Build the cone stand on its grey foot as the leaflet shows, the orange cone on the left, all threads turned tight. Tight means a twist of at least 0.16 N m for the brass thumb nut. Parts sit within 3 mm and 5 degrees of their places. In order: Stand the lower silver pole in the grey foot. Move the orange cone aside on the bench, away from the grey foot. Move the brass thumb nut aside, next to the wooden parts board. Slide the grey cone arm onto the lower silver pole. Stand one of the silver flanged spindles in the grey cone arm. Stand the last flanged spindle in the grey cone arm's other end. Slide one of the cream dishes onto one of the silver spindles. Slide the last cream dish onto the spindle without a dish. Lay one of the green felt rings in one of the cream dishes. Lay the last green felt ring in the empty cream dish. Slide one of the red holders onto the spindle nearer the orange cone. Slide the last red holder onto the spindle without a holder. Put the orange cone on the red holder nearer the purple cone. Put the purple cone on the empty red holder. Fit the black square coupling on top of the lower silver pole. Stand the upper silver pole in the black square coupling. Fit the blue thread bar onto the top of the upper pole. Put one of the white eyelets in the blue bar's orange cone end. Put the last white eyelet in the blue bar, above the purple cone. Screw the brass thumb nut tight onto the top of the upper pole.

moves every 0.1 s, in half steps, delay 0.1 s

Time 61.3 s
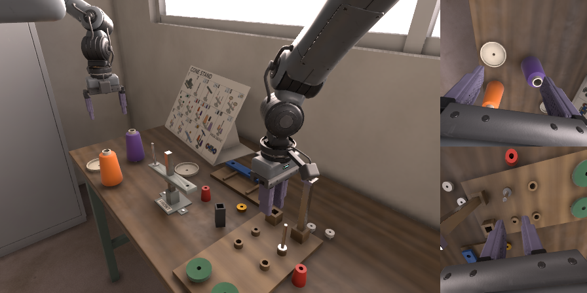C527 R532602369500600499423500436028e541482315 L407588476500600500587500549094e350477500

R513502490
hold
hold
R499510502
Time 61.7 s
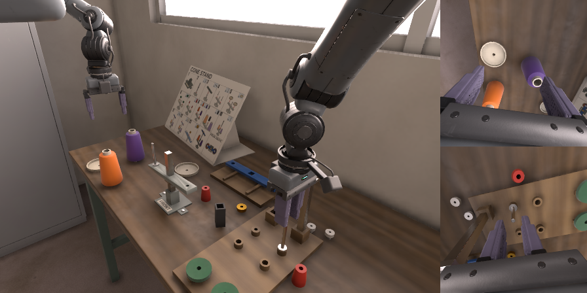C527 R537603365500600500423500436028e541483311 L407588476500600500587500549094e350477500

R499522502
R499540502
R502552501
R500546500
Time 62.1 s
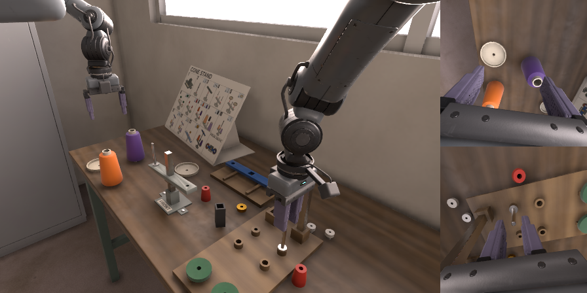C527 R537608365500600500423500436028e540486313 L407588476500600500587500549094e350477500

R500530500
R500516500
hold
hold
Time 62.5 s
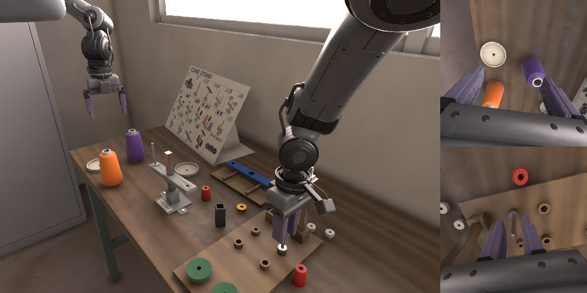C527 R537616365500600500423500436028e539490316 L407588476500600500587500549094e350477500

R500498500500500500472
hold
hold
hold
hold
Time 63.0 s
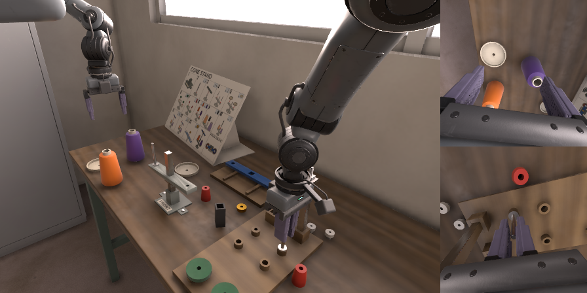C527 R537615365500600500423500436008e540490316 L407588476500600500587500549094e350477500

hold
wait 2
R500476500
R494452501
R465446503498500499500
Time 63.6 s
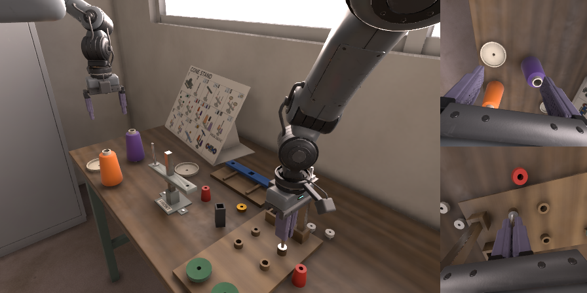C527 R537613365500600500423500436007e540489315 L407588476500600500587500549094e350477500

R428454508e506478499
R411460515497500498500
R410464520
R414464528497500498500
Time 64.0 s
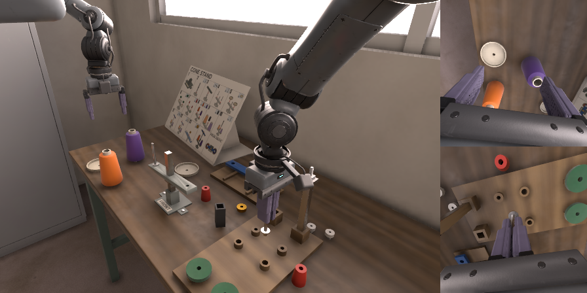C527 R524603367501600499423500437007e541485314 L407588476500600500587500549094e350477500

R415464533497500498500
R417464540497500498500e500504580
R421464545496500499500e494502594
R426464552497500498500e487502603
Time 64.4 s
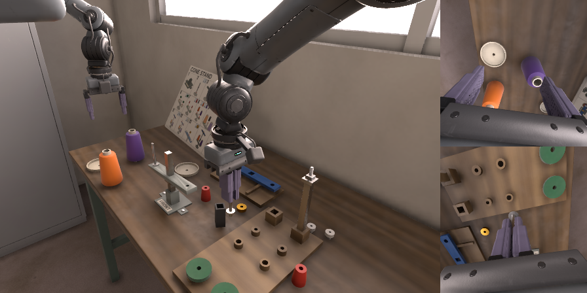C527 R505594374503600497423500437007e541486327 L407588476500600500587500549094e350477500

R429464557497500498500
R433462562497500498500e474484613
R436464567497500498500e463458628
R442486569496500499500e455464619
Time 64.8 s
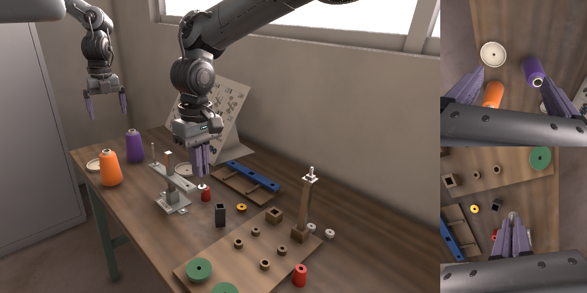C527 R489586387505600494423501436007e537485351 L407588476500600500587500549094e350477500

R450510565496500499500e453494592
R471524538498500499500
R490528513
R501518498
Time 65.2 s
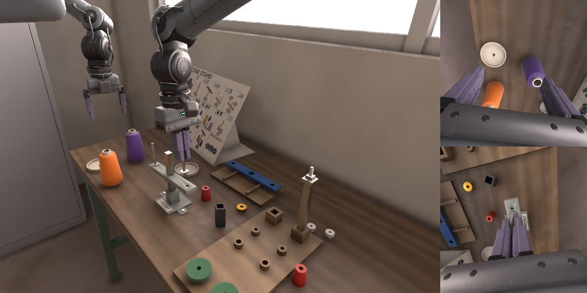C527 R479587400507599492423500436007e528482371 L407588476500600500587500549094e350477500

hold
hold
R504500498
R506502495
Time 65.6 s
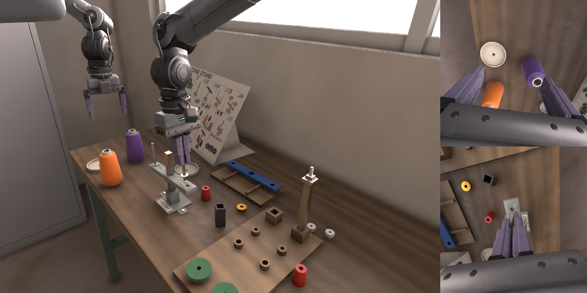C527 R479589400507599492423500436007e527484371 L407588476500600500587500549094e350477500

R506512495
R502520497
R501518498
R503514500
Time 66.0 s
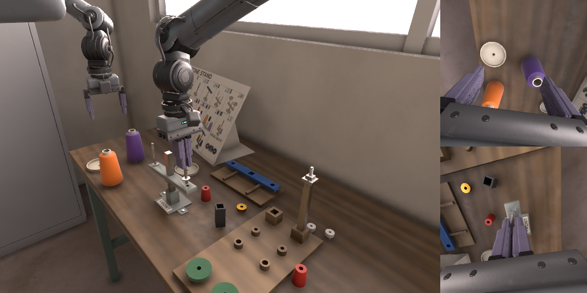C527 R480591399506599492423500436007e528485370 L407588476500600500587500549094e350477500

R503516500
R501518498
R501514496503500502500
R502508497506500505500
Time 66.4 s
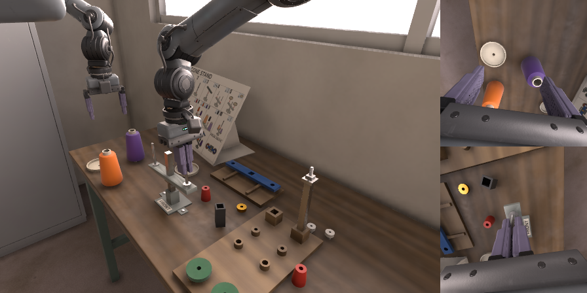C527 R480595398507599492423500436007e527487369 L407588476500600500587500549094e350477500

R505506496508500506500
R505508496508500506500
R504508495506500505500
R504506495506500505500
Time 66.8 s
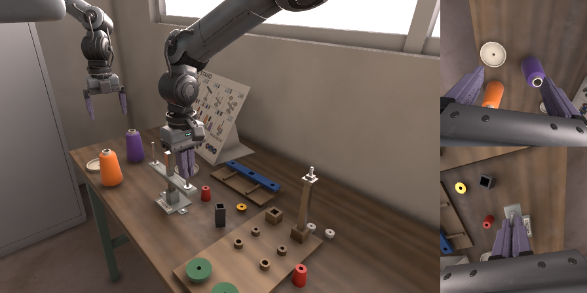C527 R481597398502600497423500436007e530488364 L407588476500600500587500549094e350477500

hold
hold
hold
R498500499500500500513
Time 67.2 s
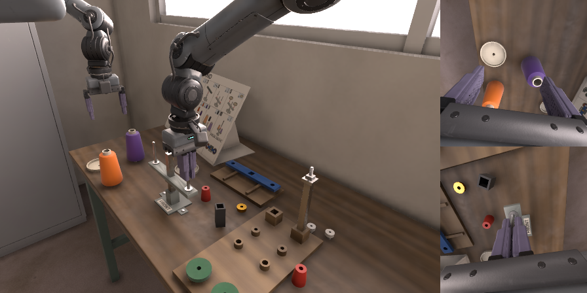C527 R481598397500600500423500436007e532489360 L407588476500600500587500549094e350477500

hold
R500500500
hold
hold
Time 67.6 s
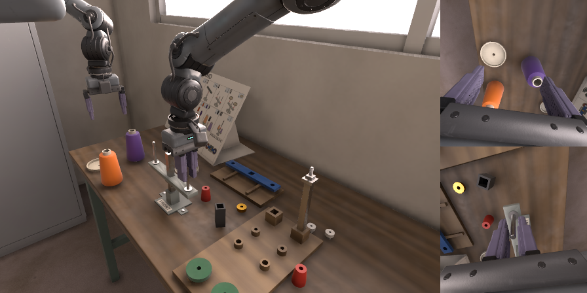C527 R481598397500600500423500436020e532489360 L407588476500600500587500549094e350477500

hold
R500480500 L536520489500502500500
R500458500e506466505 L574540478
R506450499e508462503 L592548474500504500500
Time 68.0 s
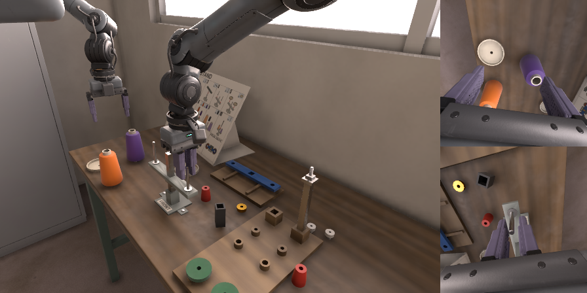C527 R480595397500600500423500437020e532488360 L412591475500600500587500549094e354478501

R505454494500500500540 L588546476
R519464464499496502540 L582546474500502500500
R544476435499494502540 L583546473500504500500
R557494418500494500540 L587546471
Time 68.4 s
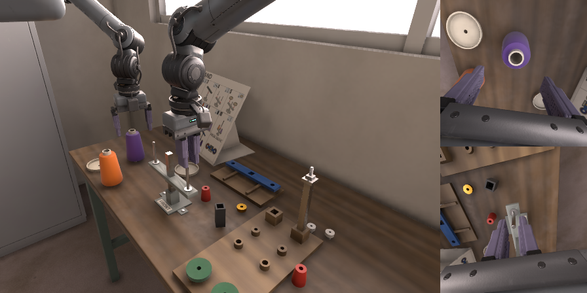C527 R484586392500600500424500435020e536480357 L432601469500600500588500547094e379488505

R557510415500492500540e527488398 L585546474501502498500
R554518415500492500539e520500384 L583546477501504498500
R554516415500492500500e510512367 L585544477500504500500
R557516415500492500500e496518359 L585546474500504500500
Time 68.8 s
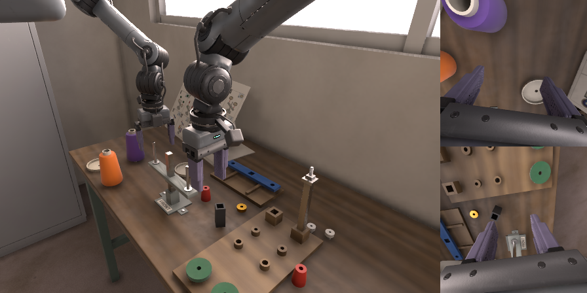C527 R497587373500600500428500431060e542478333 L451612464500600500590500544094e400498500

R557516415500492500500e485512361 L584546476
R557516415500492500500e473506367 L584546476500502500500
R557516415500492500500e466496379 L580542478500504500500
R557516415500492500500e462488391 L549524485
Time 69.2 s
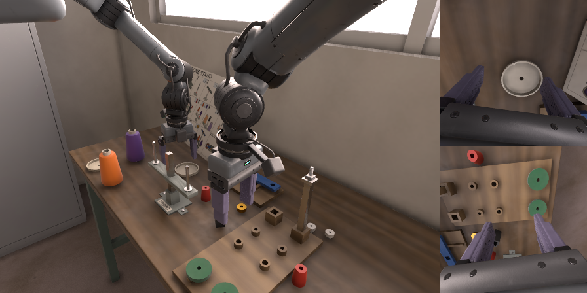C527 R510591354500600500432500427066e539480302 L470622458499600500591501542094e418506490

R551514423500494500500e456496402 L514506495501500498500
R528510453500496500500 L496500505
hold
hold
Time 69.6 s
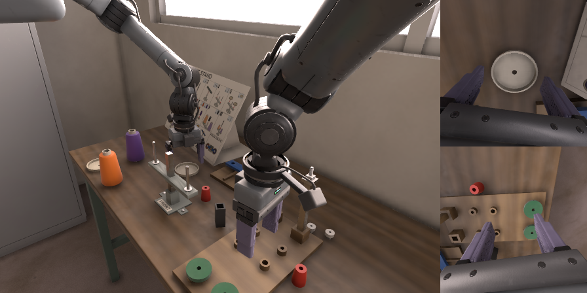C527 R518594341499600500435500424066e531479282 L474624456500600500591500542094e423508485

hold
R500500500 L501510498
L501518498
L500526497
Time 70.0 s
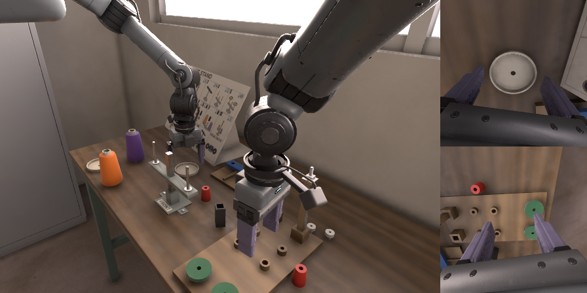C527 R519593341500600500435500424066e531479282 L474626457500600500591500542094e423509485

L500528500
L500520500
hold
hold
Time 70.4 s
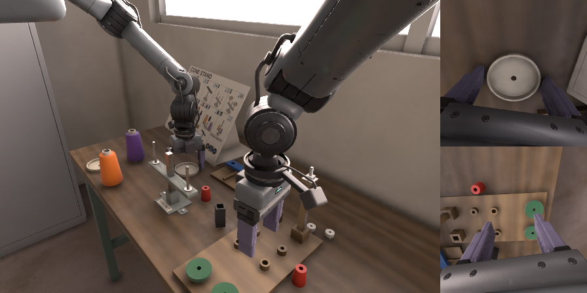C527 R519593341500600500435500424066e531479282 L474630456500600500591500542094e424512483

L499498502500500500460
L500500500500500500460
L500500500500500500460
hold
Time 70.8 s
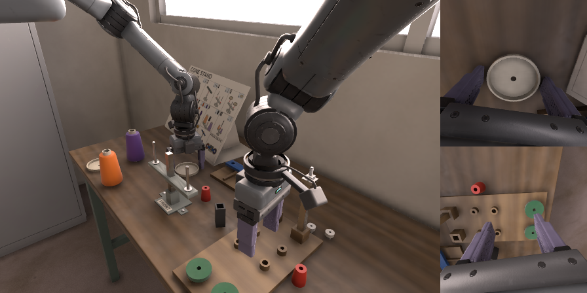C527 R519593341500600500435500424066e531479282 L474630457500600500591500542094e424512483

L500500500500500500460
L500500500500500500490
L500500500500500500490
L500500500500500500490
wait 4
L500488500
L501472496
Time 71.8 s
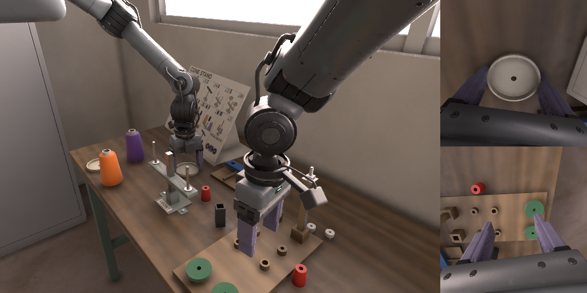C527 R519593341500600500435500424066e531479282 L474630456500600500591500542081e424512483

L505450474
L511430446e517472508
L512422434
L514422432
